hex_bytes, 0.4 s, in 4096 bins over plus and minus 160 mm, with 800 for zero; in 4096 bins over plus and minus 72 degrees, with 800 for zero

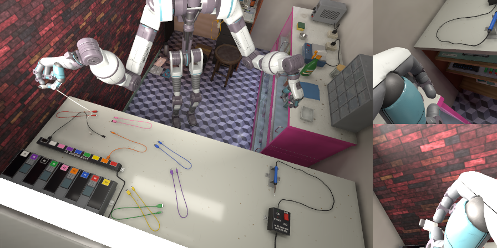R -573 630 534, -44 63 -64, -88 -16 45, 1, tips 24 43 134, 27 73 135, 9 56 79. L 668 901 690, 1 100 0, -54 1 84, 2, tips 24 -42 133, 27 -75 135, 9 -54 93. Base. Camera 1102, 4 86 50, 100 -5 0

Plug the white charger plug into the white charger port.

400890C238266BE7F5FFF800800800800800800800800800800800800800800800FA7800800800800800800800800800800800800
